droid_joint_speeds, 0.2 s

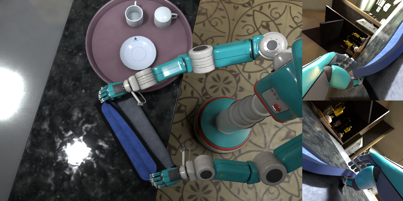R joints 66 29 -25 42 21 -25 15, 572 -310 1053, 61 -14 -78, 76 -17 62, 22, tips 10 15 82, 14 47 83, 3 47 83, -8 47 80, -18 48 72. L joints 71 9 -60 55 9 -29 49, 562 -2 1053, 62 -19 -76, -73 22 -65, 22, tips 10 -15 82, 14 -47 82, 3 -47 83, -8 -47 80, -18 -48 72. Torso joints 417. Camera 544 -55 1995, -11 -18 -98, -85 52 0

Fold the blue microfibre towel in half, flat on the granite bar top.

[0.13, -0.08, 0.07, -0.14, -0.20, 0.31, 0.05, 0.65, 0.000, 0.000, 0.000, 0.000, 0.000, 0.000, 0.000, 0.000, 0.000, 0.000, 0.000, 0.000, 0.000, 0.000, 0.000, 0.15, -0.12, 0.12, -0.31, -0.09, 0.27, 0.01, 0.65, 0.000, 0.000, 0.000, 0.000, 0.000, 0.000, 0.000, 0.000, 0.000, 0.000, 0.000, 0.000, 0.000, 0.000, 0.000, 0.000]
